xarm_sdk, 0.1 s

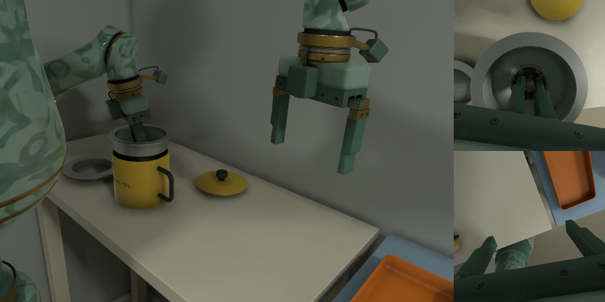R 416 -228 246, 0 0 -100, 0 -100 0, 110. L 344 170 129, 20 -3 -98, -14 -99 0, 14. Base. Camera 42 -514 417, 58 73 -37, 79 -61 6
right.set_servo_cartesian([416.2, -227.8, 245.8, 180.0, 0.0, 0.0])
right.set_gripper_position(850)
left.set_servo_cartesian([344.3, 169.9, 129.2, 180.0, -11.4, -7.9])
left.set_gripper_position(111)
base.move(0.0, 0.0, 0.0)

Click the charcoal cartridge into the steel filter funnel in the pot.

right.set_servo_cartesian([416.2, -227.9, 245.7, 180.0, 0.0, 0.0])
left.set_servo_cartesian([343.6, 169.9, 112.8, 179.8, -11.4, -7.7])
left.set_gripper_position(0)
base.move(0.0, -0.2, 0.0)
